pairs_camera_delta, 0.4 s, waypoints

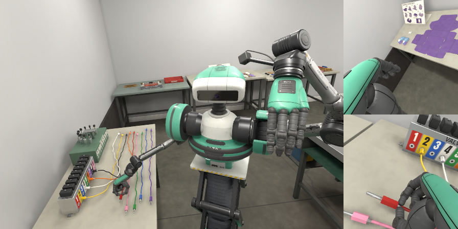R -300 485 1212, 9 99 6, -100 9 1, 0, tips 18 35 106, 19 52 108, 6 43 64, -10 41 57, -22 41 52. L 245 51 490, 9 91 41, 42 -40 81, 96, tips 15 12 123, 21 -106 124, 4 -106 125, -13 -107 122, -28 -104 102. Base. Camera 1766, -9 -91 -40

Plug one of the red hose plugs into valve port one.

R: position x=-12 y=-4 z=-3 rotation rx=+0.2 ry=+4.7 rz=+1.6 grip=+1 thumb thumb_x=+1 thumb_y=+15 thumb_z=-8 index index_x=+3 index_y=-15 index_z=-10 middle middle_x=+0 middle_y=+1 middle_z=-2 ring ring_x=+0 ring_y=+3 ring_z=-2 little little_x=+0 little_y=+0 little_z=+0 | L: position x=+0 y=+0 z=+0 rotation rx=-0.1 ry=+0.0 rz=+0.1 | base forward=+0 left=+0 turn_left=+0.0
